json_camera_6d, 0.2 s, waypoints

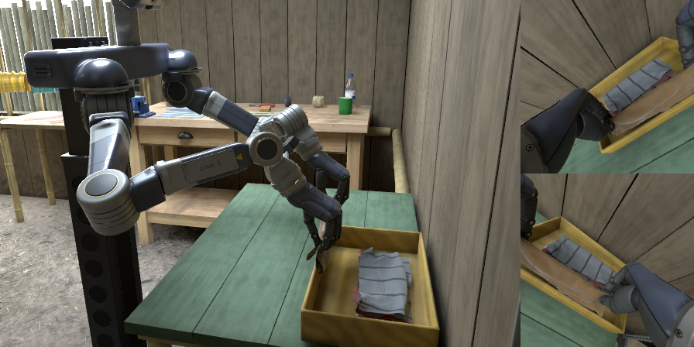R 128 142 934, 4 92 38, 98 4 -20, 0, tips 15 40 125, 21 53 126, 3 49 125, -12 47 122, -28 49 109. L 178 82 1114, -1 97 23, -95 -8 30, 0, tips 15 -39 125, 19 -53 126, 4 -49 125, -13 -47 121, -28 -49 109. Base. Camera 580, -2 -95 -30
{"right": {"position": [0.128, 0.142, 0.934], "rotation": [0.202, -0.380, 0.903, 0.979, 0.041, -0.201], "gripper": 0.000, "thumb": [0.015, 0.040, 0.125], "index": [0.021, 0.053, 0.126], "middle": [0.003, 0.049, 0.125], "ring": [-0.012, 0.047, 0.122], "little": [-0.028, 0.049, 0.109]}, "left": {"position": [0.178, 0.082, 1.114], "rotation": [-0.312, 0.220, -0.924, -0.950, -0.077, 0.302], "gripper": 0.000, "thumb": [0.015, -0.039, 0.125], "index": [0.019, -0.053, 0.126], "middle": [0.004, -0.049, 0.125], "ring": [-0.013, -0.047, 0.121], "little": [-0.028, -0.049, 0.109]}, "base": [0.000, 0.000, 0.000]}

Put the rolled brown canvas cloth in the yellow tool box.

{"right": {"position": [0.140, 0.155, 0.925], "rotation": [0.203, -0.380, 0.903, 0.978, 0.038, -0.204], "gripper": 0.000, "thumb": [0.019, 0.070, 0.110], "index": [0.019, 0.033, 0.117], "middle": [0.004, 0.042, 0.121], "ring": [-0.012, 0.048, 0.122], "little": [-0.028, 0.050, 0.109]}, "left": {"position": [0.192, 0.095, 1.106], "rotation": [-0.312, 0.218, -0.925, -0.950, -0.071, 0.304], "gripper": 0.000, "thumb": [0.019, -0.069, 0.110], "index": [0.020, -0.034, 0.118], "middle": [0.005, -0.042, 0.121], "ring": [-0.013, -0.047, 0.121], "little": [-0.028, -0.050, 0.109]}, "base": [0.000, 0.000, 0.000]}
